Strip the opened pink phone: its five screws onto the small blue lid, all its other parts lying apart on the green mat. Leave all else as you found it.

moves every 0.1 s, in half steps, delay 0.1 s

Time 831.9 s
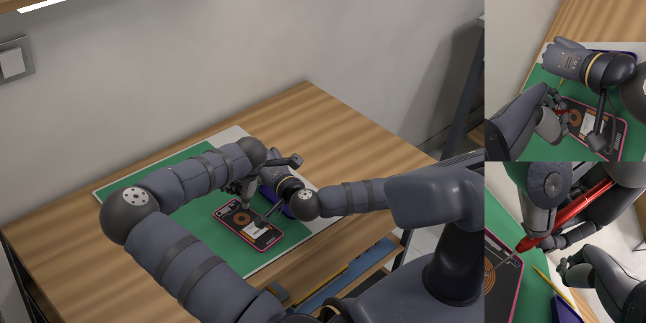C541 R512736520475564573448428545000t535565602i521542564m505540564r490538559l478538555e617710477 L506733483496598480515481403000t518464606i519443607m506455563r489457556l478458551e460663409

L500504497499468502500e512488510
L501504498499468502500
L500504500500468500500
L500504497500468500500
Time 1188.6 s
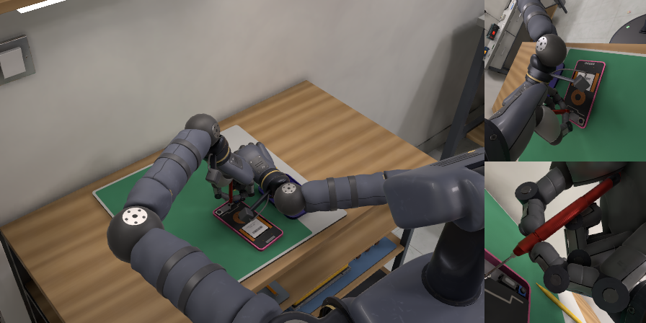C541 R503736525475564573448428545000t535565602i521542564m505540564r490538559l478538555e608708476 L498734489477597506404478483000t518464606i518443608m506455563r490457556l478458551e460678412

hold
L500498500500498500500
hold
hold
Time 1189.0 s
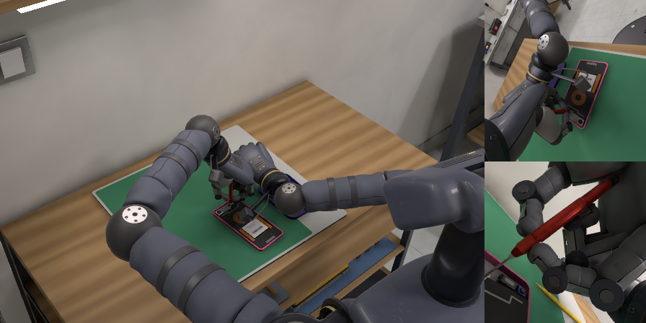C541 R503736525475564573448428545000t535565602i521542564m505540564r490538559l478538555e609709476 L498735489477597505405478479000t518464606i518443608m506455563r490457556l478458551e460676412

hold
hold
L500498500
L500494500500502500500
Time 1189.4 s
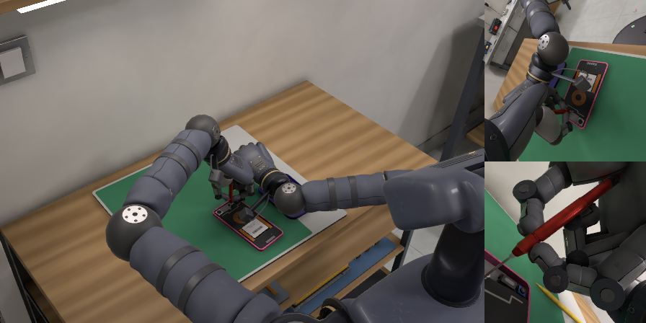C541 R503736525475564573448428545000t535565602i521542564m505540564r490538559l478538555e609709476 L498734489477597505405478480000t518464606i518443608m506455563r490457556l478458551e460676412

L502494501500512500500
L502496501502522501500
L500500500500526500500
L500500500500524500500
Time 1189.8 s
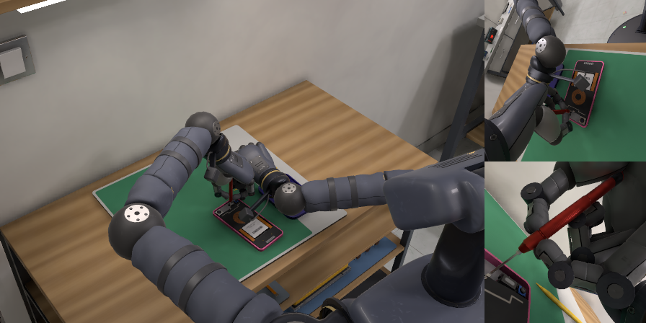C541 R503736525475564573448428545000t535565602i521542564m505540564r490538559l478538555e609709476 L498734490477597508403478490000t518464606i518443608m506455563r490457556l478458551e461677412

hold
L500500500500500500500
L501502498500492500500
L500502500500490500500
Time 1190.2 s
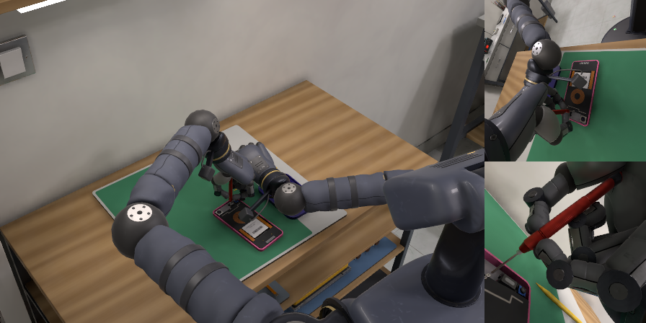C541 R503736525475564573448428545000t535565602i521542564m505540564r490538559l478538555e609709476 L498734490478597510402478497000t518464606i518443608m506455563r490457556l478458551e462678414

L500502500500488500500
L498500499500486500500
L498500499500488500500
L500502500500488500500
